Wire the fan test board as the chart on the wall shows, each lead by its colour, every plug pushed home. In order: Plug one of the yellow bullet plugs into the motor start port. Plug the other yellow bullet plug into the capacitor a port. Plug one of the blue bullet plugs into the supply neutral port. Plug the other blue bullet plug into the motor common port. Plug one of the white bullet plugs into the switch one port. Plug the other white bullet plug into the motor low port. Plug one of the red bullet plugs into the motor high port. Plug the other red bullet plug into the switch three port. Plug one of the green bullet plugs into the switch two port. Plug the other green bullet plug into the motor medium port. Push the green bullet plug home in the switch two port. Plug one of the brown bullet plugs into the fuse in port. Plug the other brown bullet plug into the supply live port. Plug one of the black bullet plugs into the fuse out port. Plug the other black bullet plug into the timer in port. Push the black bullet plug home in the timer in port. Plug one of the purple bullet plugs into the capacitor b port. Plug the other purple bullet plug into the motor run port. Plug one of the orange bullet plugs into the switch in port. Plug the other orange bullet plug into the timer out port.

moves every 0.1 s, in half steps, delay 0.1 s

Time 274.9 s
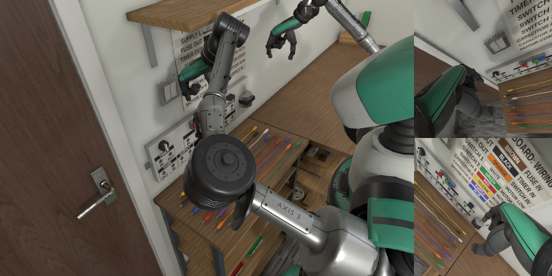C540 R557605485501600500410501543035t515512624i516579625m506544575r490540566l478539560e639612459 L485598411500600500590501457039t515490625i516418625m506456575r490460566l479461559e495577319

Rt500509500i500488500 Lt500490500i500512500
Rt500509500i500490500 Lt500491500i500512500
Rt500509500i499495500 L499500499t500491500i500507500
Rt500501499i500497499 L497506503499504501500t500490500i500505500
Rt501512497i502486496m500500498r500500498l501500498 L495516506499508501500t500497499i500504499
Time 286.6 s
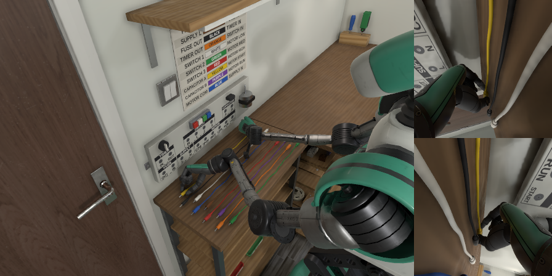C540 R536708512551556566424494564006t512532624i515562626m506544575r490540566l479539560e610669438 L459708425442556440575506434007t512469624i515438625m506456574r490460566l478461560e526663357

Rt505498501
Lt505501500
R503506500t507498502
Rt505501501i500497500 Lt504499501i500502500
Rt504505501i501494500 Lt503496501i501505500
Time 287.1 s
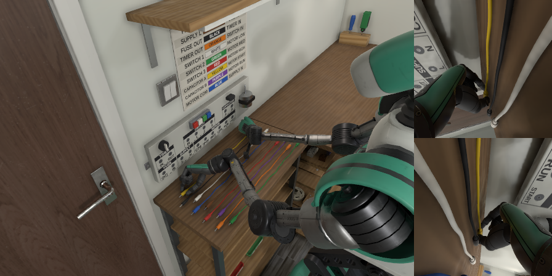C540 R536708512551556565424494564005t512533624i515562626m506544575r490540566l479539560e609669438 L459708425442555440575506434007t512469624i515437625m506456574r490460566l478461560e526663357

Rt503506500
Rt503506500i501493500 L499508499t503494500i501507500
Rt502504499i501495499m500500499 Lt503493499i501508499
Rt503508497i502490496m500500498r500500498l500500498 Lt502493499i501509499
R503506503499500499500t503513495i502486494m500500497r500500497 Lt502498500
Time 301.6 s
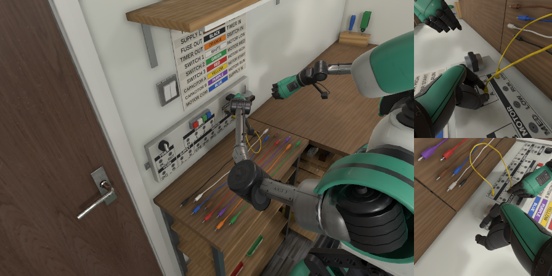C540 R564664518472551581418531452008t514531625i516563625m506544574r490540566l478539560e673618462 L509667495442558556427493432000t515461624i517440627m507455563r489457556l478458551e514640369

R497500500500502500500 L503500494t500502500i499499500
R498502496502506504500 L518496481t500502500i500499499
R498506490502510510500 L536488465500498500500t500503500i500499499
R495510485505514515500 L548474452501488501500t500506500i499496498m500501504r500500502l500501501
R492512482505516518500 L549462442501476501500i498497499r501503504l501502505
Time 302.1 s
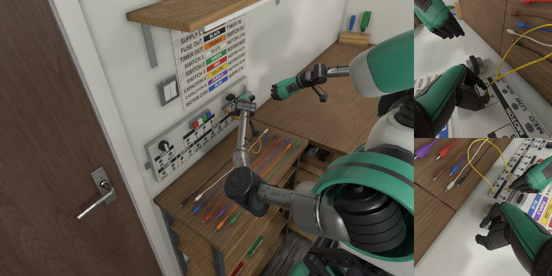C540 R564665518475549583414528457008t514531625i516563625m506544574r490540566l478539560e674617462 L513665490441558556428493431004t515465624i517438627m507455563r489457556l478458551e512643366

R491514478505518521500 L535464434506468503500i499500499m500501508r500502506l500501504
R489514479506520522500 L512474429510464504500m499500505r500501503l500501503
R489514479506522522500 L484494424516464504500r500500502l500500502
R488512481506522522500 L461510419519464507500m500500502r500500502e491544434
R489512479506522522500 L451520415520466511500m500500502l501500502e491542425
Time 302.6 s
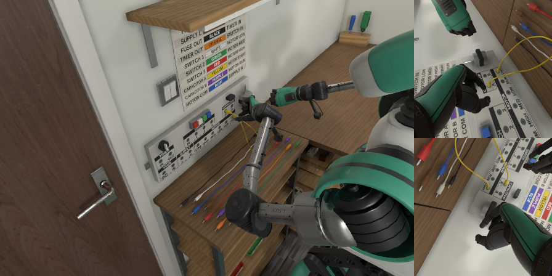C540 R562669513482541589404511476008t514531625i516563625m506544574r490540566l478539560e674622461 L516659471425552541452500413008t515469624i515436625m506456570r490460562l478460556e511652356

R491514480506522522500 L451522415520466511500m500500502r500500502e498542424
R491514480508520521500e485560486 L451524415522466509500m500500502r500500502l500500502e502540425
R490512482508520521500 L449522417522466509500m500500502r500500502
R490512482506522522500 L449522417520466511500
R491514480506522522500 L448522415520466511500r500500501l501501501
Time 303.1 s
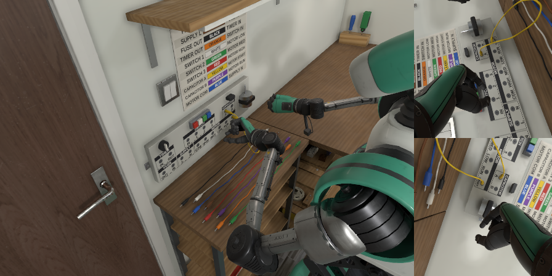C540 R560672507494533594401489498008t514531625i516563625m506544574r490540566l478539560e670642457 L501665445410537523482516403008t515469624i515436625m506457574r490460565l478460559e511664332

R489518479506522520500 L448524415520466511500
R488520481503524517500 L448524418520466508500e510512443
R488524483499526516500 L448526421517464505500e508508453
R488528483496528513500 L448530427514462502500
R488532486492528506500 L453534434508462497500
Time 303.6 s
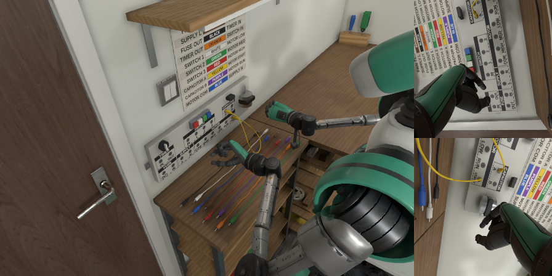C540 R558677503509532594405475518008t514531625i516563625m506544574r490540566l478539560e663657450 L488671425405530503507531405008t515469624i515436625m506457574r490460566l479461560e513667319

R488534489487528502500 L457536443503462491500
R488536492483526498500 L463540457497464486500
R490538493481524493500 L468540467495464482500
R493538496478522491500 L472540474492466479500
R493536496478520491500 L474538478491468478500
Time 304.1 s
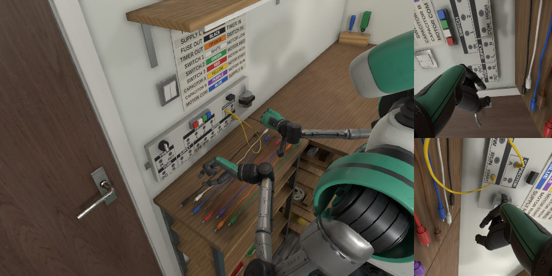C540 R556689500534546582413482546008t514531625i516563625m506544574r490540566l478539560e645670442 L478683410415542469544527414008t515469624i516436625m506457574r490460566l479461560e519671319

R490536496480520492500 L475538480489470476500
R487538493480520492500 L475538480492470476500
R477536481484518496500 L474544481494470478500e507500534
R465532470490514499500 L475548485494472480500
R465524470496508499500 L483548492495478487500
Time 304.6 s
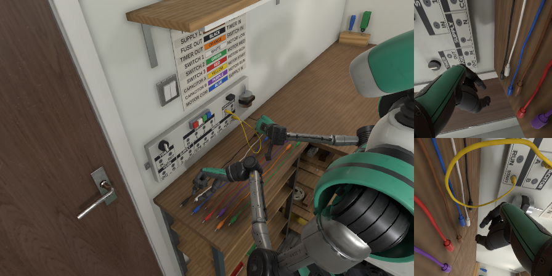C540 R551699496549555567421495562008t514531625i516563625m506544574r490540566l478539560e631674437 L472695404437555445570509429008t515469624i516436625m506457574r490460566l479461560e522672328

R472514477499504501500 L490546499500486494500
R485506486 L496528502501494499500
L500508500500498500500
R500500500500500500500
hold
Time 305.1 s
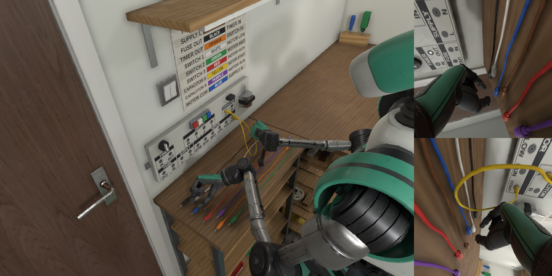C540 R547701492550556566423495563008t514531625i516563625m506544574r490540566l478539560e626675435 L471701404442556440575507434008t515469624i516436625m506457574r490460566l479461560e524673331

L500500500
hold
hold
R503512500e506498505 L500512500
R504526498500498500500 L501526501500498500500
R503530500 L501530501
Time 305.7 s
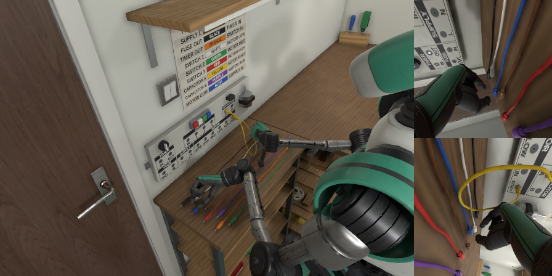C540 R548703492550556566422495563008t514531625i516563625m506544574r490540566l478539560e626674435 L471703404442556440575507434008t515469624i516436625m506457574r490460566l479461560e524673331

R503526500 L501526501
R501520499 L500520500
R501518499 L500516500
R500510500 L500510500t501500501
Rt502500500 Li500501500
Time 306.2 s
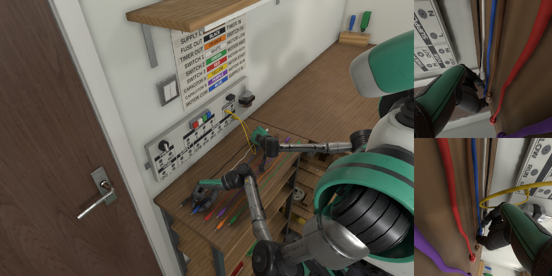C540 R548708492550556566422495562007t513531625i515563625m506544574r490540566l478539560e627675434 L471708404443556440575507435008t512469624i515436625m506457574r490460566l479461560e525674332

Rt503500500 Lt503498500i500504499
Lt504492498i502510497m500500498r500500497l500500498
Rt504500500 Lt504491498m500500497l501500497
Lt503495499i501507499m500500497r500500497
Rt503506500i500495500 Lt503495499i501509498m500500497r500500497l501500497
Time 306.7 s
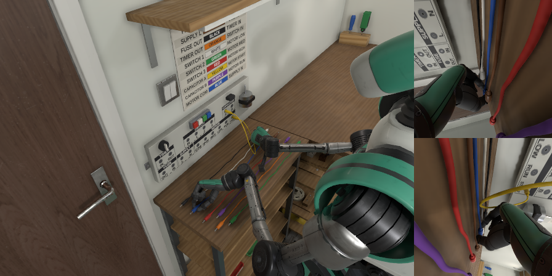C540 R548708492550556567422495562008t513531624i515563625m506544574r490540566l478539560e627675434 L471708404442555440575508435001t513464623i516439625m506456571r490460563l479461557e525674333

Rt502506500 Lt503493498i502511497m500500497r500500497
Lt503492498m500500497r500500497l500500497
Rt502506500i501493500 Li502511497m500500497r500500497
Rt502506500i501492500 Lm500500497l500499498
Rt502503499i501495499 Li502512497m500500497r500499498l500499498
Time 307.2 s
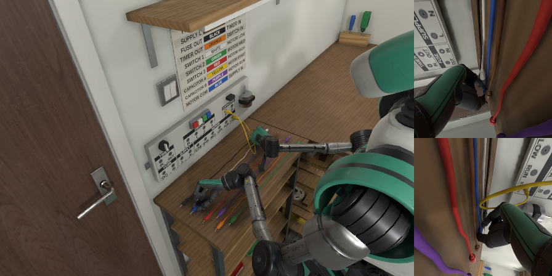C540 R548708492550556567422495562001t513536625i515560627m506544574r490540566l478539560e627675434 L471708404442555440575508435000t513463623i516440625m507456567r490460559l479461554e525674332

Rt502511497i502488496m500499499r500500499l501500499 Lt502492498i502512496m500500497r500499498
Rt503516495i503482494m500500497r500500497l501500497
Rt503519495i503481494 Lt502491498i502513496m500499498r500499499l500499499
Ri503483494m500500497r500500497l500500497
Rm500500497r500500497l500500498
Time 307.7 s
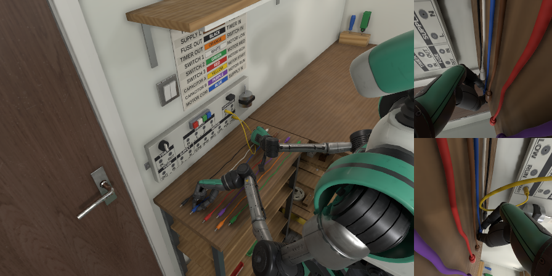C540 R548708492549556567422495562000t513535626i516556627m506544571r490540563l479539557e627675435 L471708404442555440575508435000t513463624i516441625m507456563r490459557l479460552e525674332

Rt504520494i503482494m500500497l500500498 Lr499499499l500499499
R501504501m500500497r500500497l501501498 L500506497
R501500501 L500502497
R501488499m500500497r500501497l500501498 L503490497
R505470494500498500500 L507470496
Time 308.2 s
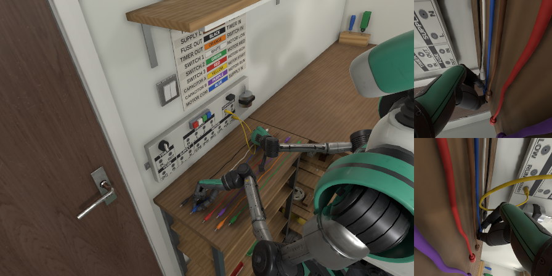C540 R548707492550556566422496562000t513536626i516557627m506544567r491540559l479541553e627675435 L471708404443556440575507435000t513463624i516442625m507455563r490458556l478458551e525674332

R516450480501492499500t503516495i502486495m500500497l500500498 L522450485499506499500t502491497i502510497r500499500
R537440461501486496500t503513497i502489497m500501498r499501499l500501499 L546438466496516499500t501495498i501506498
R549446448500478494500i502488496m500501500 L559444454492526500500i501505498m500500501r500500501l501500501e488500425
R553460443500470492500t503515496i502486496r499501500 L561460453489532500500i501507498m500500502
R549474445500464489500t503516495i502484495r500501500 L555474459487534499500t502492498i501508498m500500501
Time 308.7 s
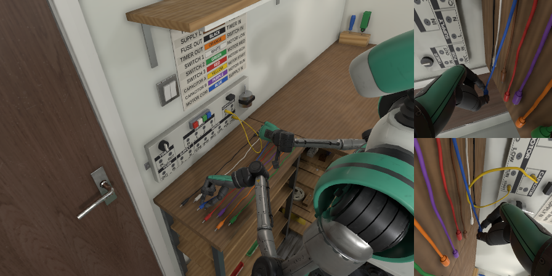C540 R557694482540554574412498548000t513536626i516558627m506545565r490542557l478542552e644674436 L482694396433553448563503422001t513464624i516442625m507455564r490458557l479458551e523674317

R542482449501462487500t503517495i503483495m500500499 L548482466489536498500t502491497i501509497r500499499
R526482455501464490500t503518494i503482494r500501499l500500499e569462523 L537482475490536499500t502490497i502510496m500500499
R504478460501464490500t503519494i503481494m500500498 L524480484490534499500t502489497i502511496l500500499
R479470464500464489500 L507476493490532499500
R457464467500462489500t504518494i503483494 L492472503490532499500t501491497i501509497
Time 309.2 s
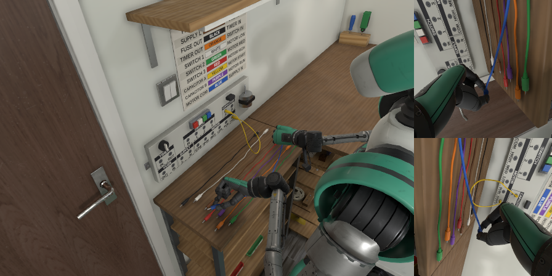C540 R560688471517550585401507516000t513536626i516557627m506545563r490543556l478542551e659665442 L490689391420550468534495406000t514464624i517442625m507455563r490457556l478458551e519668301

R444460469500462489500t504519494i503483494 L482468508490530499500t501495498i500505498
R441458472501464490500t504520494i503482494 L479466511490530499500m500500501r500500501l500500501
R437458471500464492500 L481466512493530499500t501494498i500506498
R435460469498462490500 L482468510493530499500t501492498i501508498
R430460470498462490500 L479468511492530500500t501491497i501509497m500500499
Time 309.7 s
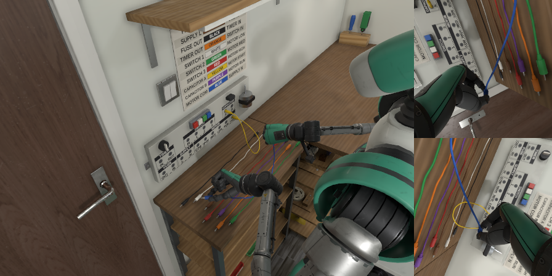C540 R545678463494549587402515485000t513536626i516557627m506545563r490543556l478542551e652664446 L485681394414549485510487401001t514464624i516442625m507455564r490457557l478458552e512661296

R423462468500462492500 L478468512490530499500t501490497i502510497r500500499
R417466466500462492500 L475470515491530497500t501489497i502511496l500500499
R411468466500464492500 L475472518491530497500
R406470463500464492500 L474474519493530499500
R403472463500464492500 L472474521493530499500
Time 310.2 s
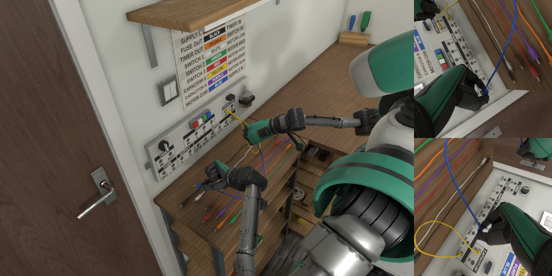C540 R519668453467550580417524450000t513536626i516557627m506545563r490543556l478542551e629662452 L478672400413549507479478405000t513464624i516442625m507455563r490457556l478458551e503648291

R400476463500466492500 L470474521491530497500
R398482465500466492500 L468476525491532497500
R404502476498470493500 L467478526493532499500
R416538493497476494500 L465480528493530499500
R432568511498484496500 L467480529493528499500
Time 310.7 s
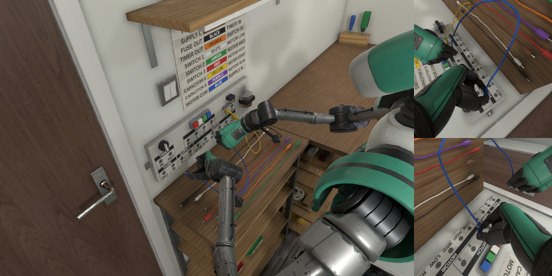C540 R495666445451553569435530430000t513536626i516557627m506545563r490543556l478542551e610658452 L470666406418551526456472415000t513464624i516442625m507455563r490457556l478458551e499640291

R450586524 L468480528493528499500
R463576534 L474484522493524499500
R468548533 L481488518496518499500
R475520526 L489492512497510500500t502491497i501509497
Lt502494498i501505498
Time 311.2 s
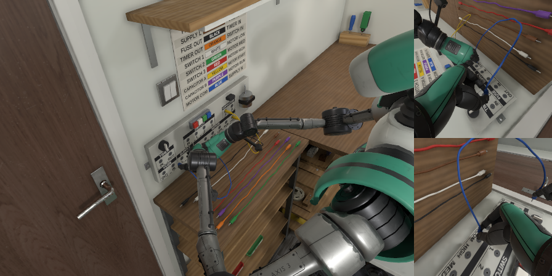C540 R482682452448554566439531427000t513536626i516557627m506545563r490543556l478542551e602657448 L463662413425554539439467428000t513464624i516442625m507455563r490457556l478458551e495637296

Rt503518494i503483494 Lt501496499i500504499m500500501r500500501l501500501
Rt503514496i502487496 Lm500500502r500501502l501501502
R501500501t503513497i502489497m500500502r500500501l501500501
Rr500499502l501499502 Lm500500502
Ri502487496m500499503
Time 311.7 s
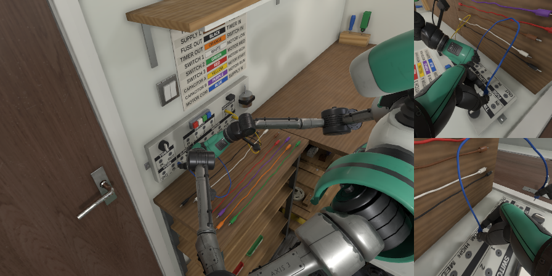C540 R482683452448554566439530427000t513536626i516558627m506545564r490542557l479541552e602657448 L464662413425554539439467428001t514465624i516441625m507455565r490458558l478459553e495637297

R499500501
hold
hold
hold
R501498501503502503500
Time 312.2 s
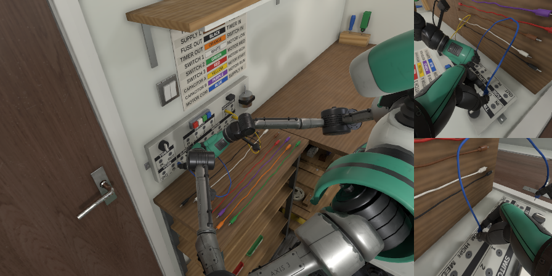C540 R482683452448554566439530427000t513536626i516558627m506544566r490542558l479541553e602657448 L464662413425554539439467428001t514465624i516441625m507455566r490458558l478459553e495637297

R503496503504506504500
R502496504
R496496504501504501500
R493498507
R493498507
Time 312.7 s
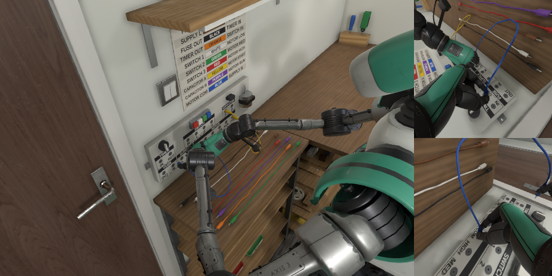C540 R481682453450552569435531430000t513536626i516558627m506544566r490542558l479541553e602657448 L464662413425554539439467428001t514465624i516441625m507455566r490458558l478459553e495637297

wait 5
R501500499
hold
hold
hold
R496500504504498498500t502517495i503483495r500500501l500500501
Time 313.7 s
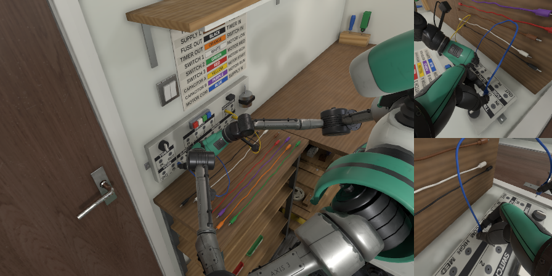C540 R481682454450552569435531430000t513536626i516558627m506544566r490542558l479541553e601657448 L464662413425554539439467428001t514465624i516441625m507455566r490458558l478459553e495637297

R490500510508496494500t503523492i504478492r500501500
R486500515510494490500t503524491i504476491m500501498r500501499l500501499 Lt499495498i501505498r500500501l500500501
R485498519508494491500t503528489i504473489r500501498
R484500520507494493500t504531487i505470486m500501498l500501498
R482498522t504534485i506466484r500500498
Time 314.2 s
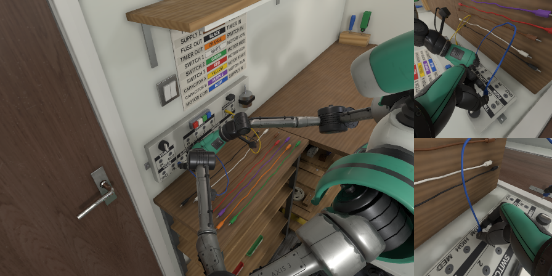C540 R479682456450550570441540429000t514537626i517557627m506545564r490543557l478542552e597653448 L464662413425554539439467428001t512464624i516442625m507455566r490458559l478459553e495637297

Rt504537482i506463481m500500499
Rt505540480i508460478
Rt506541478i508458476 Lt502495499
hold
hold
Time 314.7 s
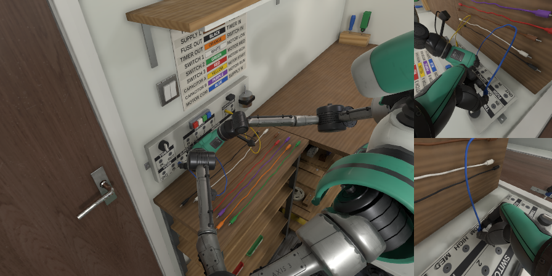C540 R478682456449550570442540429000t514538626i516558627m506545563r490543556l478542551e596653448 L464662413425554539439467428001t513465624i516442625m507455566r490458559l478459554e495637297

R495500509t505535483i507463481
R499500501t502515495i502483495
R500500500t500499500i500499500
R504498496t500499500i500501500
R518494484t500499500i500502500
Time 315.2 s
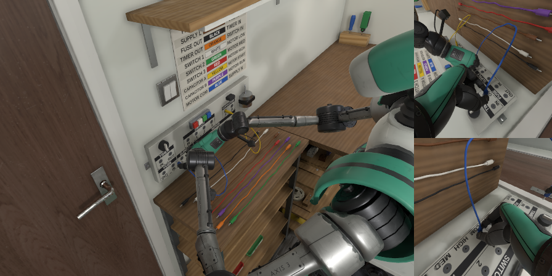C540 R478682456449550570442540429002t513536626i516559627m506545563r490543556l478542551e597653448 L463662414425554539439467428001t513464624i516442625m507455566r490458559l478459554e495637297

R533488471t501499500i500502500
R546468466499506501500t501497499i500504499m500500501r500500501 L501498499
R553448467497512503500t501493499i499512499m500499505r500498503l500500503 L504498501
R559436481499520504500t501495499i499509499m500498505r500498506l501498505 L513498512
R565436501499524504500i499502499m500500503r500499504l501497504 L526498527
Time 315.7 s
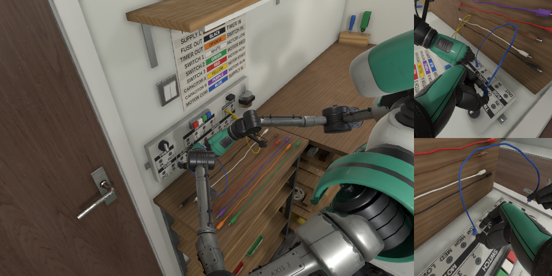C540 R489674449452550572437539432008t514531625i516565626m506544566r490541558l478542553e603656450 L464662414425554539439467428001t513465624i516442625m507455566r490458559l478459554e495637297

R572456529497524506500m500498504r500500502l501498504 L542498543
R577478553497522506500t500501500i500496499m500498504r500500502l500499503 L555498555
R580490564497522506500m500499504l500500503 L560498562
R580492567497522506500r500500502 L560500565
R575494563499520504500m500501502r500500502 L550518564
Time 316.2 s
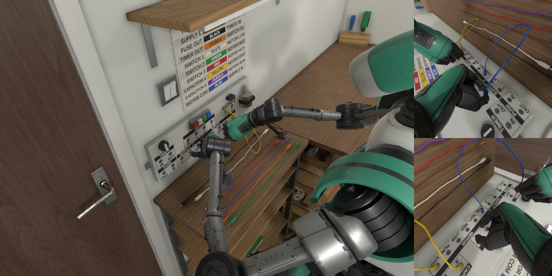C540 R509666460465549580423533446007t515531625i515564625m506542572r490541563l478539559e617657455 L477662427425554539439467428001t513464624i516442625m507455566r490458559l478459554e494642309

R568494559499518504500r500500502 L536536558
R554494545499516504500r500500502 L511558546
R539496531500512503500m500501501 L490572534t502493498i501506498r500500499
R520498516 L475572529t502492498i501508498m500500499r500499498l501499499
L470558526t501491497m500500498l500499498
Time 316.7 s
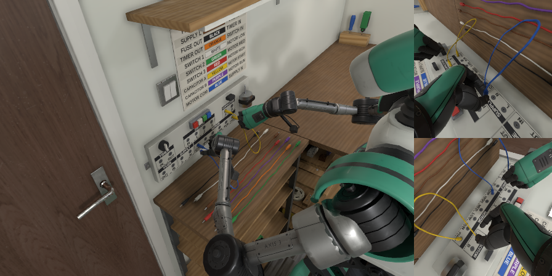C540 R524665473475549583415530457007t515531625i515563625m506543574r490541566l479539559e633656459 L481675441425554539439467428001t513464624i516442625m507455566r490458559l478459554e498650323

L470536524t501490497i501510497r500499498
L472516521t502489496i502511496m500500498
L485504513
L494500503t502493498i501507498
Lt501496499i500504499m499500500
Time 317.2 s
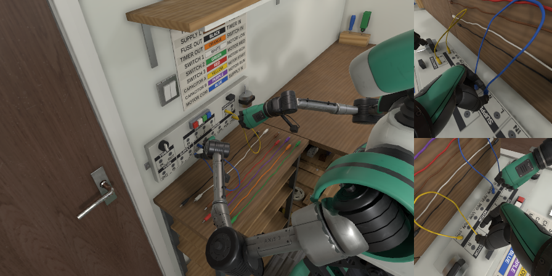C540 R524665473475549583415530457008t515531625i515563625m506543574r490541566l479539559e634655459 L475682446425554539439467428000t513464623i516442625m507455563r490457557l478458552e499651328

Lm499500502r500501501l501500501
Ll501501501
Lm500500502r500501502
L497498503
L490498510498498496500
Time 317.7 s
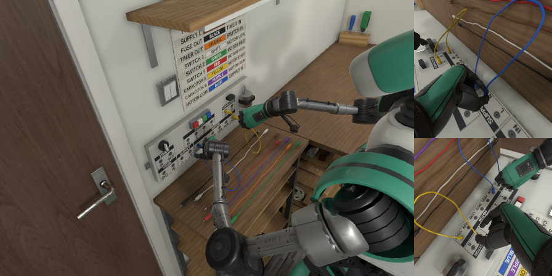C540 R524664473475549584415530457008t515531625i515563625m506543574r490541566l479539559e634655459 L474682446425554539439467428001t513465624i516441625m506455565r490458558l479459553e499651328

L488498513497496494500
L489500512
L493500507
L497498503
hold
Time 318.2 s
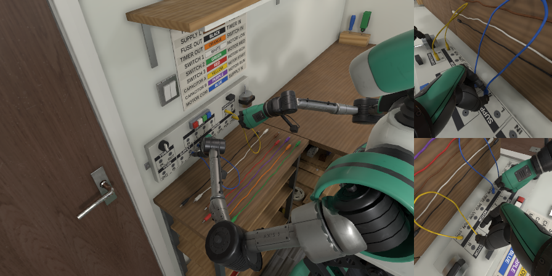C540 R524665473475549583415530457008t515531625i515563625m506543574r490541566l479539559e634656459 L472682448426556537439467428001t513465624i516441625m506455565r490458559l479459553e499650331

hold
hold
Lt501491498i501509497m500500501l500500501
Lt502485495i502514494
L500500500500502500500t502484495i503516494m500500499r499499499l500499499
L499500499499502499500m500500498r499499498
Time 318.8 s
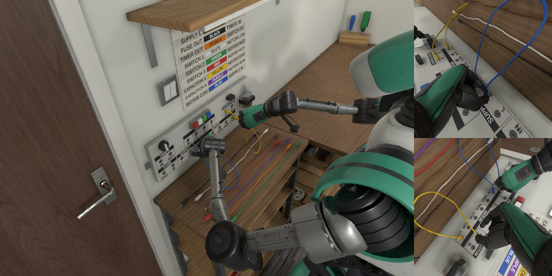C540 R524664473475549583415530457008t515531625i515563625m506543574r490541566l479539559e634656459 L472682448426556537439467428000t513464624i516442625m506456566r490458559l478459553e499650331

L494498503493506502500m500500497l500499498
L489498506490508505500r500499498
L485500510489510506500t502483493i502517493
L481500515489508506500t502479491i503520491
L479500516492506503500t503476490i504524489
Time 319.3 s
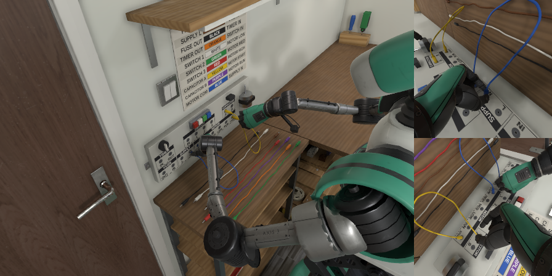C540 R525664473475549584415530457008t515531625i515563625m506543574r490541566l479539559e634655459 L471682449427557538435461435000t514463624i516442625m506455563r490457556l478458551e498647335

L478498515497504503500t502473488i505527487
L479500511t501471486i505530484
L485504508t502468484i505533482
hold
Li506533481
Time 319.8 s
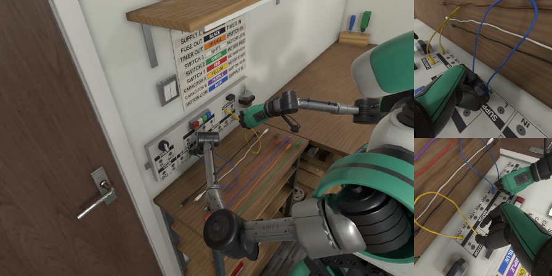C540 R525664473475549584415530457008t515531625i515563625m506543574r490541566l479539559e634655459 L469682451427557538434458437000t516462623i517442625m506455563r490457556l478458551e498646337

Lt501476489i504526487
L489502503t500491497i501509497
L494500500t500501500i500499500
L496500499i500499500
R499500501500502500500 L501500496t500502500i500499500
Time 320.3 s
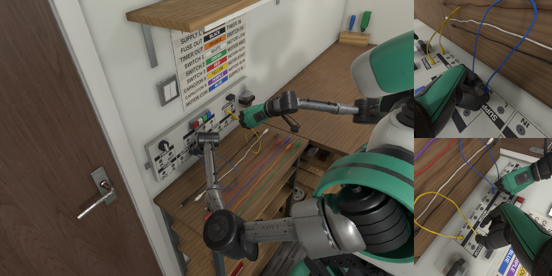C540 R525664473475549584415530457008t515531625i515563625m506543574r490541566l479539559e634656459 L469682450427557538434458437000t516463623i516441625m506456563r490457556l478458551e498646336

R504500504500506503500 L518496481t500502500i500499500
R509498508502508507500 L536488465500498500500t500502500e490500466
R516498512502514513500 L547466453503490500500i500500499
R520500516502518516500 L549446448507480501500t500502500m500500502r500501502l500501501
R520500519502520516500 L542442449511472502500t500503501m500503504r500502505l500500503
